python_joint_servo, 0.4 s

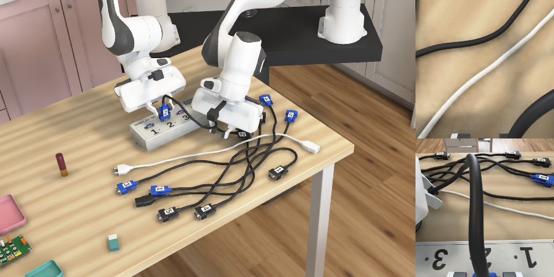R joints -24 30 32 117 128 19 -159, 690 -270 879, 69 47 -55, 56 -83 -1, 30. L joints 43 61 -13 68 31 27 -12, 753 -108 837, 33 -32 -89, -47 -87 14, 24. Camera 2045 -56 1852, -78 -5 -63, -2 100 -6
right.servo_j([-0.412, 0.524, 0.552, 2.046, 2.234, 0.336, -2.778])
right.gripper.move(0.030)
left.servo_j([0.754, 1.066, -0.230, 1.187, 0.546, 0.469, -0.203])
left.gripper.move(0.024)

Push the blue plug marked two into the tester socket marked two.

right.servo_j([-0.415, 0.520, 0.553, 2.050, 2.232, 0.339, -2.777])
right.gripper.move(0.000)
left.servo_j([0.756, 1.065, -0.230, 1.190, 0.546, 0.465, -0.204])
left.gripper.move(0.052)
